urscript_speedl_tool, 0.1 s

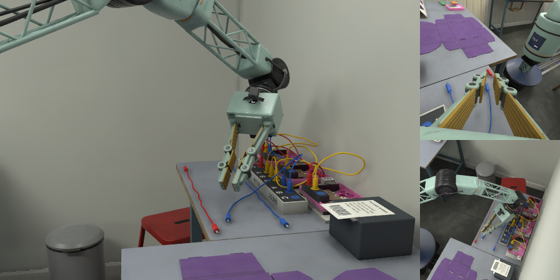R 48 295 944, -32 62 -72, -91 -1 41, 20. Base. Camera 385, 0 21 98, 100 0 0

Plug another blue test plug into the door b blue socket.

speedl(in_tool([-0.058, 0.001, 0.047, 0.52, 0.24, -0.28]), a=5)
rq_move(227)
set_base([0.000, 0.000, 0.00])
